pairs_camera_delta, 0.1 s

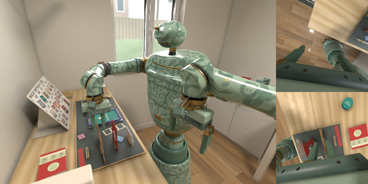R -170 160 587, 7 97 23, -91 15 -37, 26. L 158 149 438, 0 92 39, -55 -33 76, 110. Base. Camera 555, 1 -92 -39

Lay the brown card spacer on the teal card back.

R: position x=-1 y=+14 z=+6 rotation rx=+0.0 ry=+0.1 rz=+0.0 | L: position x=+0 y=+0 z=+0 | base forward=+0 left=+0 turn_left=+0.0
